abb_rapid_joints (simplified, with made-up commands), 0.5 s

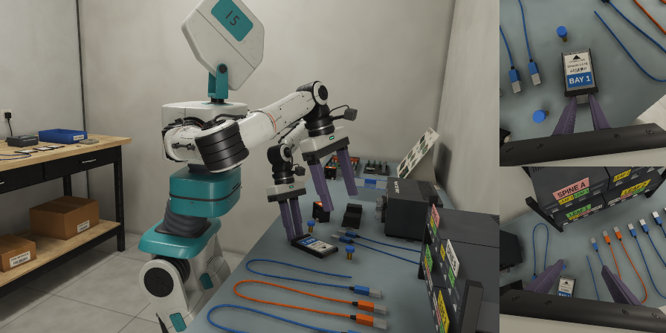R joints 101 56 -77 117 -92 97 95, 467 -241 209, 34 -1 -94, -54 -82 -19, 94. L joints 98 10 -109 121 67 -67 -97, 347 -47 17, 28 -20 -94, -58 -82 0, 29. Torso joints 357. Base. Camera 438 -1158 478, -21 95 -22, 97 22 4
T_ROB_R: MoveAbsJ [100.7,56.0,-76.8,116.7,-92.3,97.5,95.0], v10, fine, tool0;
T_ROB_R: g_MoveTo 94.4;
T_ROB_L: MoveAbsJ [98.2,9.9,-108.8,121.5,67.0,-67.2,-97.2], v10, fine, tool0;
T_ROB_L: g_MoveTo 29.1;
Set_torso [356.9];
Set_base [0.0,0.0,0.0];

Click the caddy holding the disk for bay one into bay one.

T_ROB_L: MoveAbsJ [105.5,22.6,-103.5,127.0,77.7,-68.6,-107.3], v200, fine, tool0;
T_ROB_L: g_MoveTo 0.3;
Set_base [-0.1,0.0,0.0];
